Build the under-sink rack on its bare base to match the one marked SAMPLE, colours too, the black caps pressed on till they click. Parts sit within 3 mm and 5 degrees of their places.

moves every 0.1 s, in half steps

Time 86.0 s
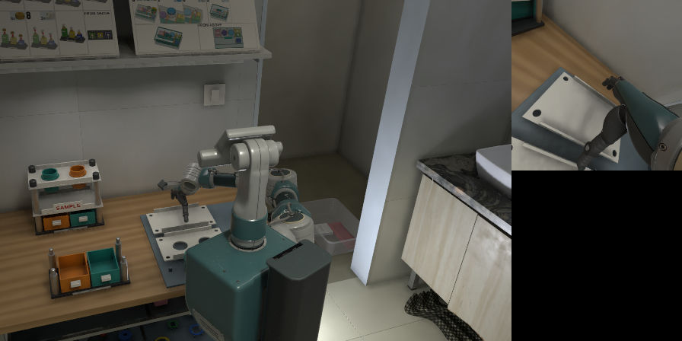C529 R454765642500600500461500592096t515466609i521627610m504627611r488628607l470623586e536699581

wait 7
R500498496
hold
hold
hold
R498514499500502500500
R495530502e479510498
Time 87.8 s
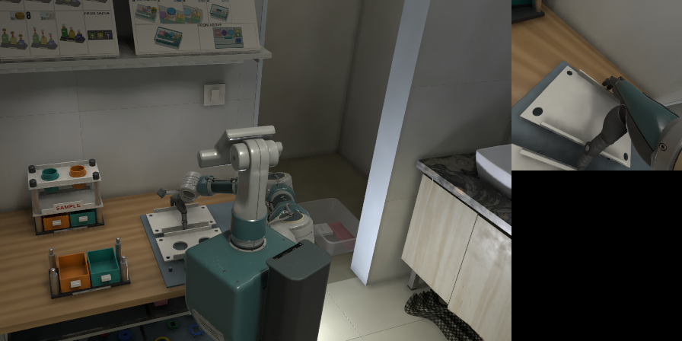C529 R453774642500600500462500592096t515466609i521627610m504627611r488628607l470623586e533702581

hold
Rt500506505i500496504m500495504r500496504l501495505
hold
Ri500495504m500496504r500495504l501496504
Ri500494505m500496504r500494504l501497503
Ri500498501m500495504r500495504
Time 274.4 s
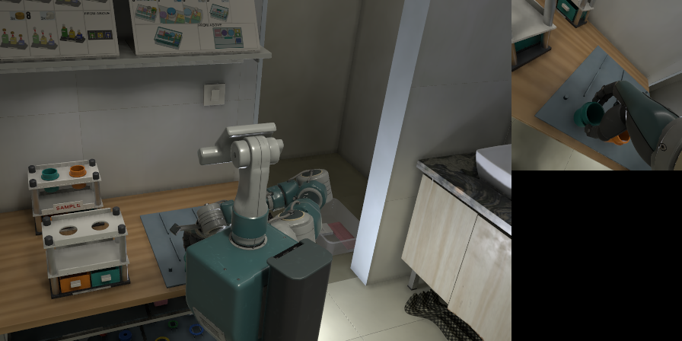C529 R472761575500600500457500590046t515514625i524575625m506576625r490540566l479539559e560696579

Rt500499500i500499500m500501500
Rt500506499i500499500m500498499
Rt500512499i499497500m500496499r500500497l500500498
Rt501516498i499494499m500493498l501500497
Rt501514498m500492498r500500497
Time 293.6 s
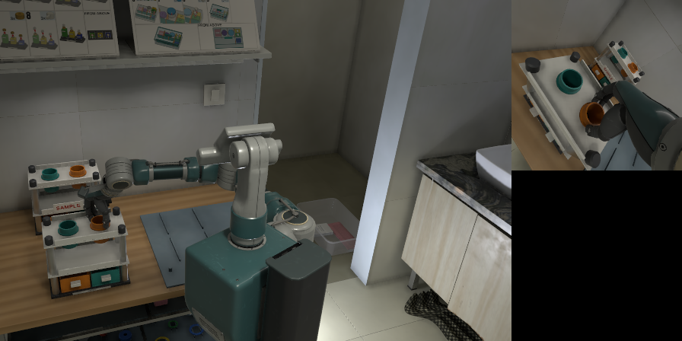C529 R403729566503600501425502566045t514514624i524574626m506574625r490543556l478542551e500683574

Rt500499500
Rt500499500i500502500m500502500
Rt500498500i500503500m500503500
Rt500495500i500508500m500507501r500499501l500499501
Rt501493500i500510500m500512501r500500503
Rt501496500m501514501r500499504l500499504
Ri499504500m501506500r500498507l501497505
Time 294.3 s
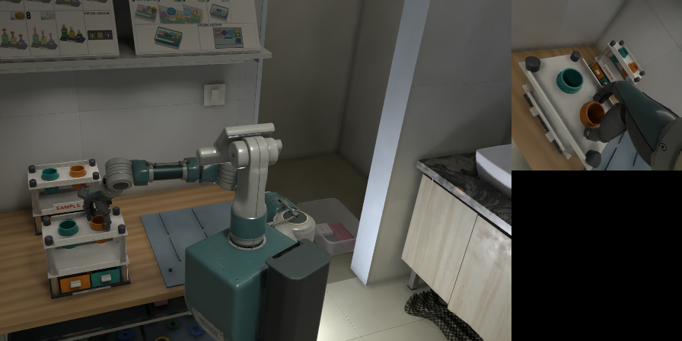C529 R404729566504600501425502566063t515508624i524585626m506588625r490542560l478540553e500683574

R500494496m501500500l501499506
R502474496r500499505
R505452498m500498500r500500502l500501503e502474501
R530440502499504502500r500500502l500500502e522466509
R556442506499508502500r500500501e544470519
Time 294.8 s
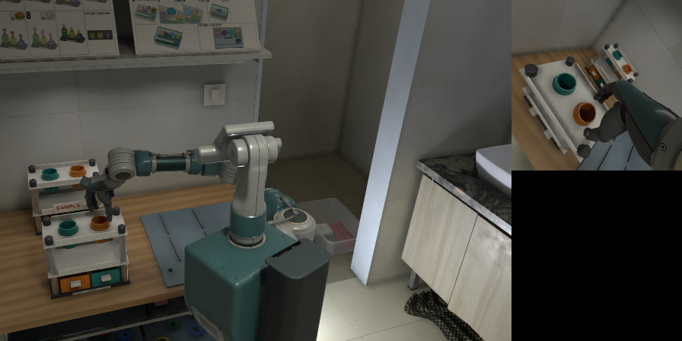C529 R407720566503600501426501568063t515508624i523586626m507586625r490540566l478539559e502678574

R583458514499512502500e565486526
R597470517499514502500e580490527
R604484516499516502500e591496526
R602482515499516502500e587496520
R596486515500514500500e585498514
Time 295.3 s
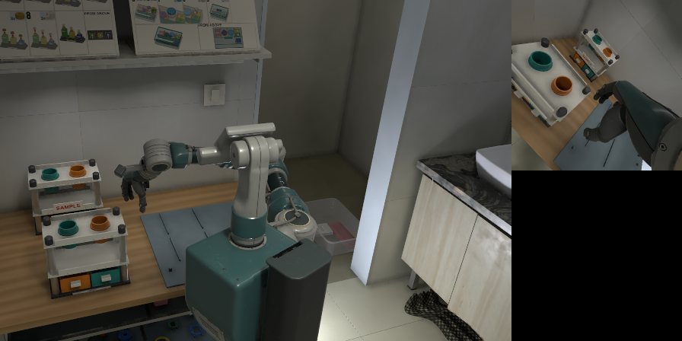C529 R432713571500600500436500577063t515508624i523586626m507586625r490540566l478539560e523676581

R584490512500512500500e579498509
R556506506
R527514503498504499500
R507516499
hold
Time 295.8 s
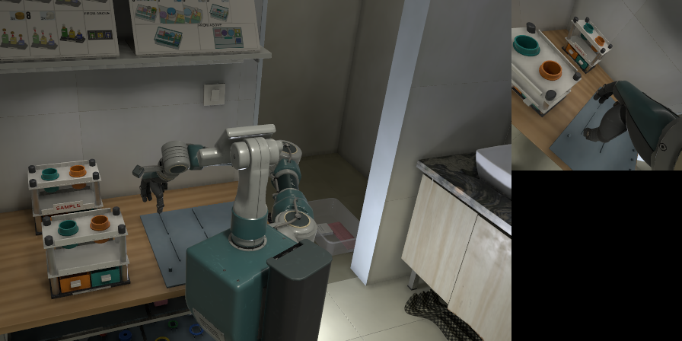C529 R442715573500600499440501580063t515508624i523586626m507586625r490540566l478539560e535677582

hold
hold
hold
hold
hold
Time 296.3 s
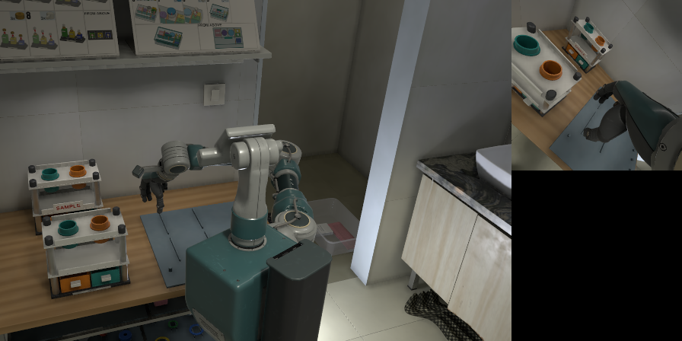C529 R442715573500600499440501580063t515508624i523586626m507586625r490540566l478539560e535677582

hold
hold
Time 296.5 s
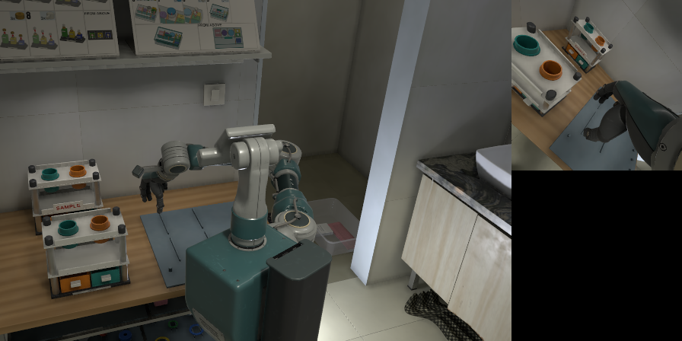C529 R442715573500600499440501580063t515508624i523586626m507586625r490540566l478539560e535677582

hold
hold
hold
hold
R501498498
done
